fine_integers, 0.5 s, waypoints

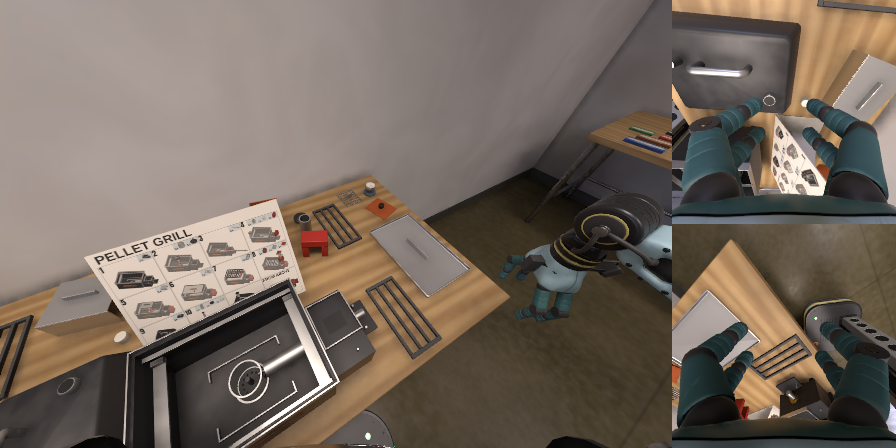R 352 -388 220, 0 0 -100, -99 12 0, 74, tips 19 -45 131, 19 45 131, -19 45 131, -19 -45 131. L 205 635 236, 9 -13 -99, 84 54 0, 45, tips 18 31 130, 19 -30 130, -19 -30 131, -19 30 130. Base. Head 0 47. Camera 130 0 671, 68 0 -73, 0 -100 0
35218,-38818,21965,-20784,23517,27,7442,1866,-4530,13118,1857,4532,13101,-1857,4481,13077,-1857,-4479,13116,20501,63485,23631,14346,26373,-1102,4463,1820,3086,13035,1857,-2997,13031,-1857,-2965,13055,-1857,3002,13043,0,0,0,9,8198

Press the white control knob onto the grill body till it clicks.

35298,-38806,21936,-20787,23521,46,7426,1866,-4512,13119,1857,4506,13101,-1857,4508,13077,-1857,-4501,13115,33316,56998,7800,8664,30126,-37,4585,1820,3104,13121,1857,-3105,13128,-1857,-3074,13151,-1857,3111,13139,-3,25,0,5,8198
